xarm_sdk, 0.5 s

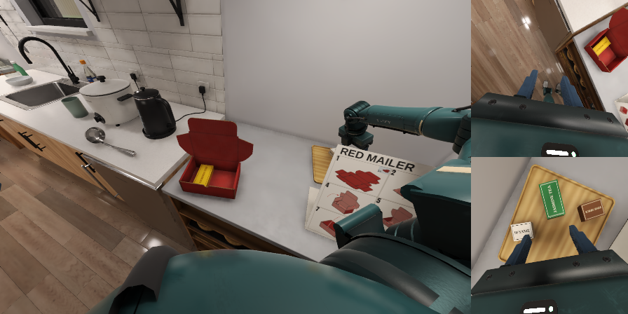R 361 -703 982, -13 -41 -90, -99 11 9, 76. L 343 243 1265, 35 -1 -94, 0 -100 1, 46. Base. Head -24 44. Camera 104 -33 1435, 66 -29 -69, -41 -91 0
right.set_servo_cartesian([361.2, -703.2, 981.7, 174.3, -24.7, -94.1])
right.set_gripper_position(586)
left.set_servo_cartesian([343.0, 242.9, 1264.7, 179.1, -20.4, 0.2])
left.set_gripper_position(359)
base.move(0.0, 0.0, 0.0)
head.move(-23.9, 43.9)

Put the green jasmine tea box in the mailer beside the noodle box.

right.set_servo_cartesian([331.6, -760.2, 979.6, 174.3, -24.7, -94.1])
base.move(0.0, 0.1, 0.0)
